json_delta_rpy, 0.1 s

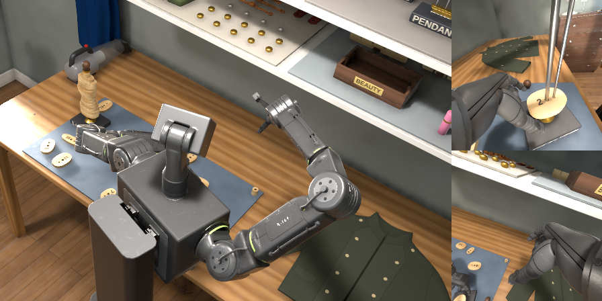R 440 54 552, -6 40 -91, 99 15 0, 51, tips 13 -4 104, 13 83 105, 5 37 62, -9 33 55, -18 32 50. L 315 240 109, -44 -33 -84, -62 79 1, 50, tips 12 3 105, 12 -82 105, 5 -37 62, -8 -34 55, -18 -33 50. Base. Camera -525 -700 1596, 52 49 -70, 76 -64 11

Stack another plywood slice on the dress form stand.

{"left": {"position": {"x": 9.2, "y": 15.7, "z": 0.8}, "rotation": {"roll": 0.0, "pitch": 0.0, "yaw": 3.6}, "grip": 0.61}}
